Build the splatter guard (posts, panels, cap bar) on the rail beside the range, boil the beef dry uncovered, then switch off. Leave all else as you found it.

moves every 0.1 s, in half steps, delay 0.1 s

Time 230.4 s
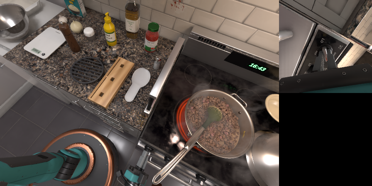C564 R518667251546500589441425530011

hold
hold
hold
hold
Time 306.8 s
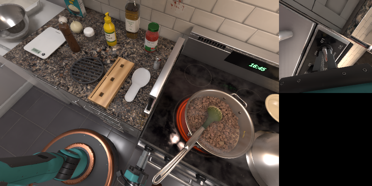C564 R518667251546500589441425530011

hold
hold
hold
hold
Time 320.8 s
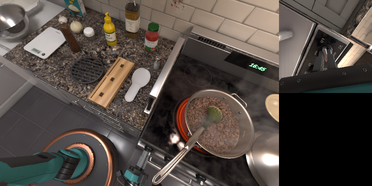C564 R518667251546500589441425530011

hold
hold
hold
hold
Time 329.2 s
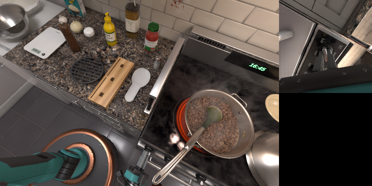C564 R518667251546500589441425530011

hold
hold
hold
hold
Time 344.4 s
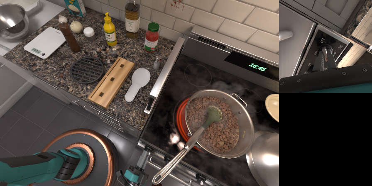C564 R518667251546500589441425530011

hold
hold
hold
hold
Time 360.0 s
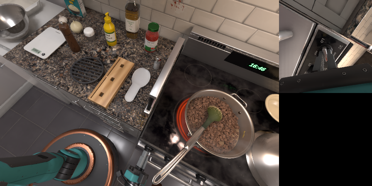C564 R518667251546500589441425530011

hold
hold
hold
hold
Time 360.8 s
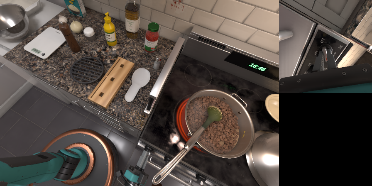C564 R518667251546500589441425530011

hold
hold
hold
hold
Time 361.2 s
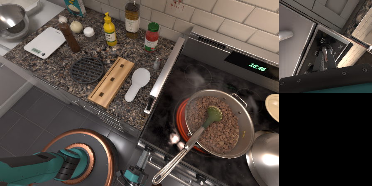C564 R518667251546500589441425530011

hold
hold
hold
hold
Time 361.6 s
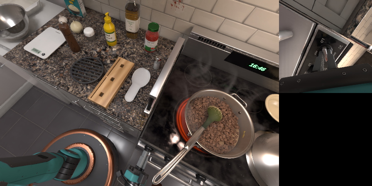C564 R518667251546500589441425530011

hold
hold
hold
hold
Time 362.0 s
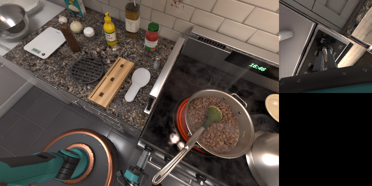C564 R518667251546500589441425530011

hold
hold
hold
hold
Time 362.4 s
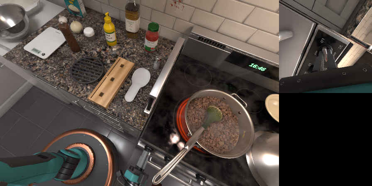C564 R518667251546500589441425530011

hold
hold
hold
hold
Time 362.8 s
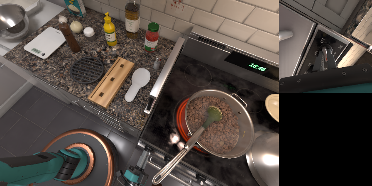C564 R518667251546500589441425530011

hold
hold
hold
hold
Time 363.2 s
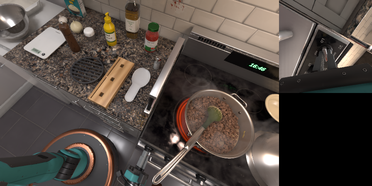C564 R518667251546500589441425530011

hold
hold
hold
hold
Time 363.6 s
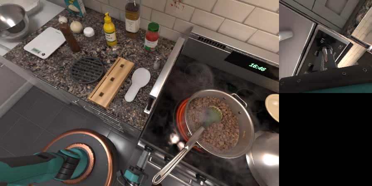C564 R518667251546500589441425530011

hold
hold
hold
hold
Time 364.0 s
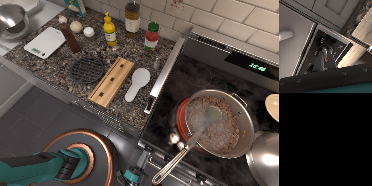C564 R518667251546500589441425530011

hold
hold
hold
hold
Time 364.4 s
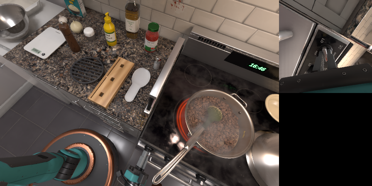C564 R518667251546500589441425530011

hold
hold
hold
hold
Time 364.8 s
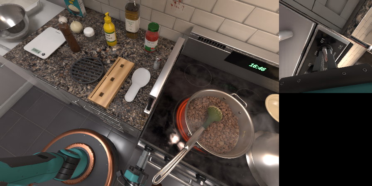C564 R518667251546500589441425530011

hold
hold
hold
hold
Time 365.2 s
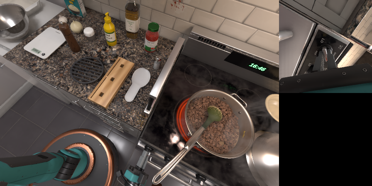C564 R518667251546500589441425530011

hold
hold
hold
hold
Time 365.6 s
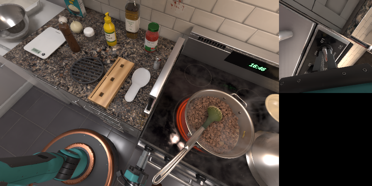C564 R518667251546500589441425530011

hold
hold
hold
hold
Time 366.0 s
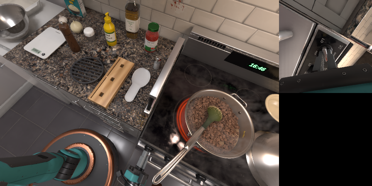C564 R518667251546500589441425530011

hold
hold
hold
hold
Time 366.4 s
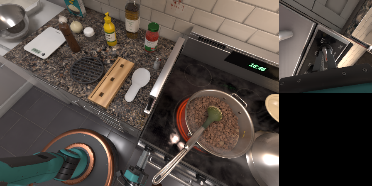C564 R518667251546500589441425530011

hold
hold
hold
hold
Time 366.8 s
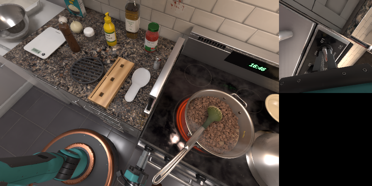C564 R518667251546500589441425530011

hold
hold
hold
hold
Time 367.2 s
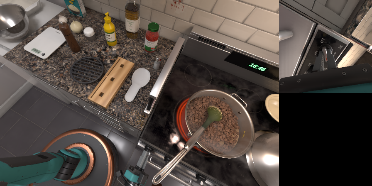C564 R518667251546500589441425530011

hold
hold
hold
hold
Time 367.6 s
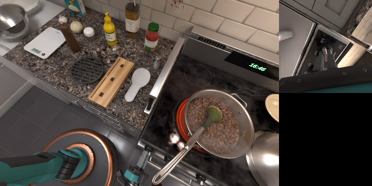C564 R518667251546500589441425530011

hold
hold
hold
hold
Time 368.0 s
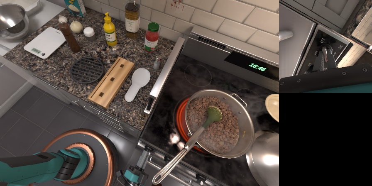C564 R518667251546500589441425530011

hold
hold
hold
hold
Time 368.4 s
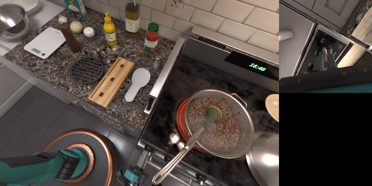C564 R518667251546500589441425530011

hold
hold
hold
hold
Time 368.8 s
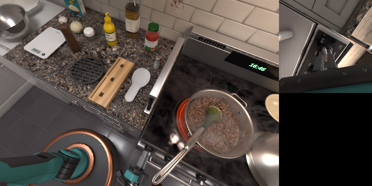C564 R518667251546500589441425530011

hold
hold
hold
hold
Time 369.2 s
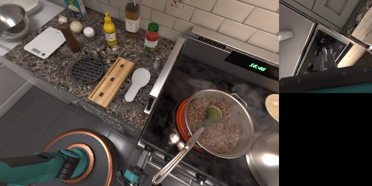C564 R518667251546500589441425530011

hold
hold
hold
hold
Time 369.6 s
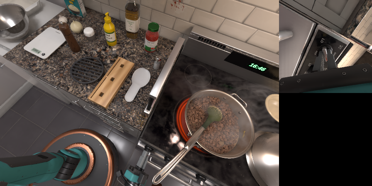C564 R518667251546500589441425530011

hold
hold
hold
hold
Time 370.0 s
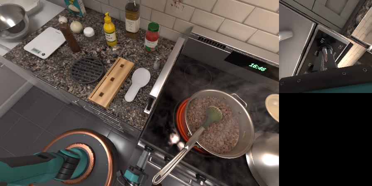C564 R518667251546500589441425530011

hold
hold
hold
hold
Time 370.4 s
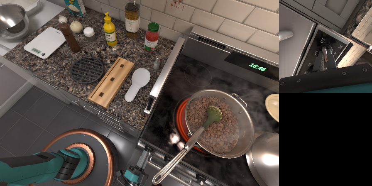C564 R518667251546500589441425530011

hold
hold
hold
hold
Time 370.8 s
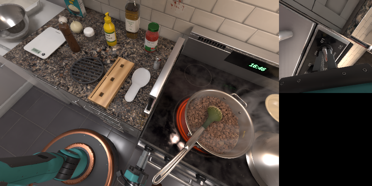C564 R518667251546500589441425530011

hold
hold
hold
hold
